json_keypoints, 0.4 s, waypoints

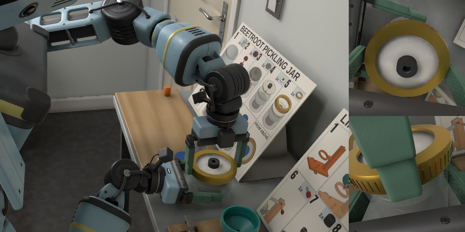R 553 -58 40, 99 -2 -17, -2 -100 -1, 99. L 555 -60 91, 0 0 -100, 100 7 0, 110. Base. Camera 228 -792 690, 25 82 -52, 97 -25 8
{"right": {"points": [434.5, -56.3, 60.7, 553.9, 0.8, 40.7, 551.6, -117.8, 40.0]}, "left": {"points": [555.8, -60.2, 211.3, 620.3, -55.2, 91.2, 490.7, -64.5, 91.5]}, "base": [0.0, 0.0, 0.000]}

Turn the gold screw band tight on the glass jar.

{"right": {"points": [434.4, -56.9, 61.7, 553.5, -4.4, 41.5, 551.7, -113.0, 40.5]}, "left": {"points": [556.5, -60.2, 211.7, 616.2, -55.7, 91.6, 496.5, -64.1, 91.8]}, "base": [0.0, -0.4, 0.000]}
